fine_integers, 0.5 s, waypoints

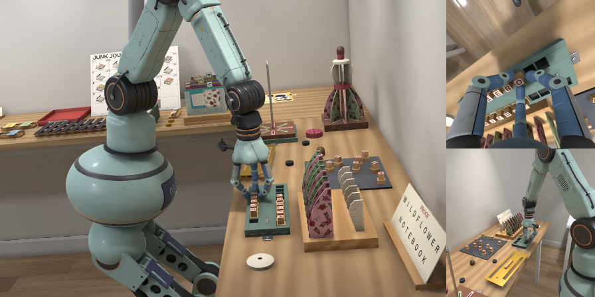R 334 -235 40, -1 2 -100, 85 52 0, 23, tips 0 -20 147, 16 10 147, -17 10 147. Base. Camera 525 -1549 604, -18 93 -31, 98 16 -11
33372,-23526,3951,-15258,-27264,-232,2341,0,-2025,14697,1625,952,14663,-1740,992,14689,0,0,0

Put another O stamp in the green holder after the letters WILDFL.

33977,-22986,6155,-15259,-27264,-232,2250,0,-1976,14699,1651,960,14661,-1700,982,14692,5,-8,1
